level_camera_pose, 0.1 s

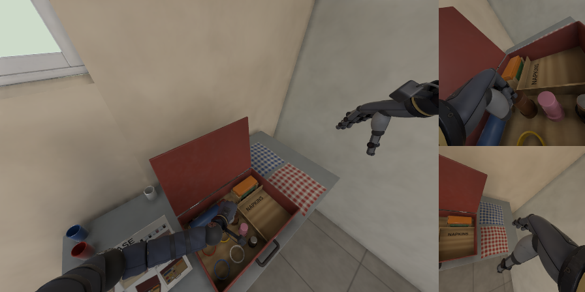R 394 264 335, 0 100 0, -5 0 100, 96, tips 15 -12 123, 21 106 124, 4 106 125, -13 107 122, -28 104 102. L 72 728 318, 22 94 27, -37 34 -87, 0, tips 21 -44 80, 17 -46 124, 6 -43 74, -10 -40 66, -22 -39 60. Base. Head -3 42. Camera 828, 0 67 75, 100 0 0
R599566334500600500495500600096t500500500i500500500m500500500r500500500l500500500 L518682330522594527463534413000t500500500i500500500m500500500r500500500l500500500 B500500500 E500500

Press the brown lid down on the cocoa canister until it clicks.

L518684330522594526463533413000i500497501
